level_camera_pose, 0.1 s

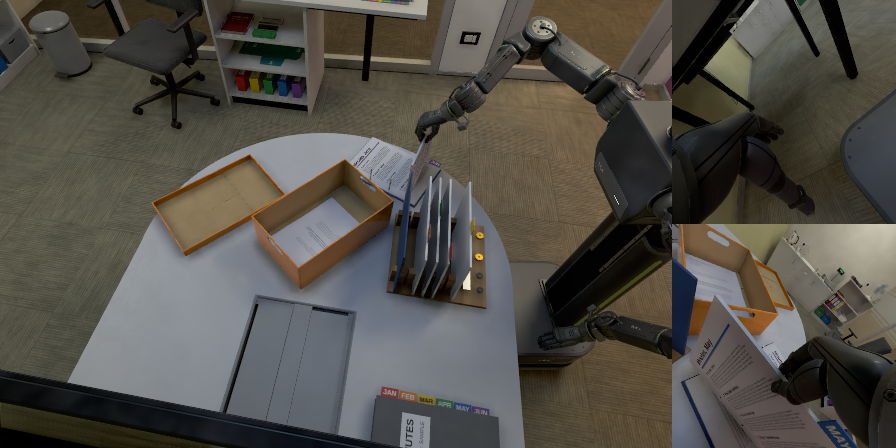R 303 949 996, 0 100 0, -98 0 20, 0, tips 15 34 104, 18 47 105, 5 45 105, -11 42 102, -23 43 91. L 782 1412 494, 0 100 0, 100 0 0, 81, tips 13 10 103, 18 -89 104, 3 -90 105, -11 -90 102, -24 -88 86. Base. Camera 1914, 1 82 57, 100 -1 0
R576737499500600500402500520000t500500500i500500500m500500500r500500500l500500500 L695853374500600500600500500081t500500500i500500500m500500500r500500500l500500500 B500500500

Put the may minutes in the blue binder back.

R576723499500600500402500521000t502529483i499483492m500492496r501496498 L696853374
